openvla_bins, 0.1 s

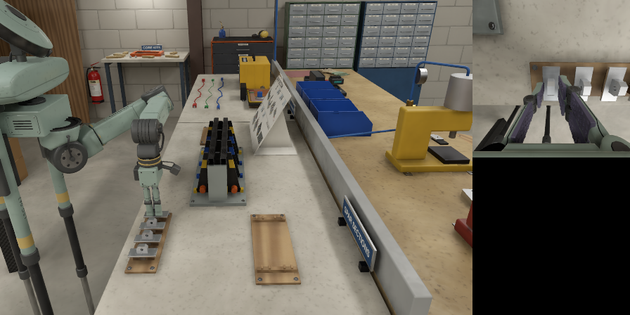R -246 151 1097, 1 91 41, 1 41 -91, 25. Base. Camera 643, -1 -91 -41

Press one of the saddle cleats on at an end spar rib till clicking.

128 129 128 128 128 128 54 128 128 128
